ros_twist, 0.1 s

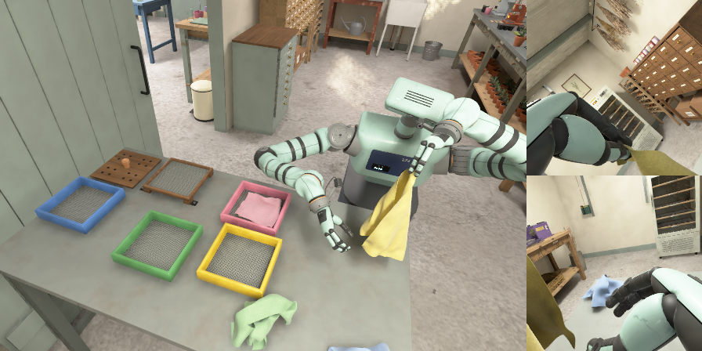R 605 -124 166, 8 86 -50, 100 -9 0, 37, tips 13 14 104, 18 64 106, 3 64 105. L 557 -26 416, 52 -24 -82, -74 34 -57, 0, tips 12 -35 105, 19 -41 105, 4 -41 105. Base. Camera 1230 -201 858, -74 -22 -63, -32 94 4

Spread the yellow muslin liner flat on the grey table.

right_twist: {linear: {x: 0.000, y: 0.000, z: 0.000}, angular: {x: 0.00, y: 0.00, z: 0.00}}
right_gripper: {position: 0.037}
right_thumb: {thumb_x: 0.000, thumb_y: 0.000, thumb_z: 0.000}
right_index: {index_x: 0.000, index_y: 0.000, index_z: 0.000}
right_middle: {middle_x: 0.000, middle_y: 0.000, middle_z: 0.000}
left_twist: {linear: {x: 0.000, y: 0.000, z: 0.000}, angular: {x: 0.00, y: 0.00, z: 0.00}}
left_gripper: {position: 0.000}
left_thumb: {thumb_x: 0.000, thumb_y: 0.000, thumb_z: 0.000}
left_index: {index_x: 0.000, index_y: 0.000, index_z: 0.000}
left_middle: {middle_x: 0.000, middle_y: 0.000, middle_z: 0.000}
cmd_vel: {linear: {x: 0.000, y: 0.000}, angular: {z: 0.00}}
